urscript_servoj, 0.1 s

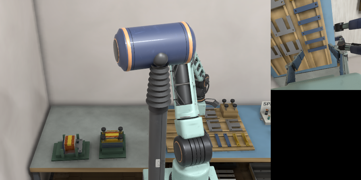R joints -12 32 -32 116 27 39 53, 446 -104 73, -1 1 -100, -100 1 1, 102. Torso joints 346. Base. Camera -963 244 1170, 85 -4 -52, -6 -100 -1
servoj([-0.2143, 0.5663, -0.5562, 2.0330, 0.4749, 0.6774, 0.9337])
rq_move(67)
set_torso([0.346])
set_base([0.000, 0.000, 0.0000])

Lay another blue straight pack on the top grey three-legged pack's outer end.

servoj([-0.2042, 0.5857, -0.5407, 2.0391, 0.4921, 0.6468, 0.9222])
set_base([0.000, 0.000, -0.0001])
